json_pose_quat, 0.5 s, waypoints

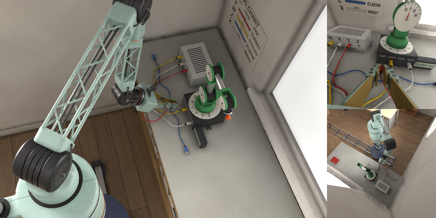R 416 -593 62, 0 -76 -64, -100 0 0, 13. Base. Camera -437 -209 1718, 44 -17 -88, -28 -96 5
{"arm": {"position": [0.416, -0.593, 0.062], "rotation": [0.296, 0.641, -0.641, 0.300], "gripper": 0.013}, "base": [0.000, 0.000, 0.000]}

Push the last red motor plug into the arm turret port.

{"arm": {"position": [0.417, -0.612, 0.064], "rotation": [0.297, 0.641, -0.641, 0.300], "gripper": 0.000}}
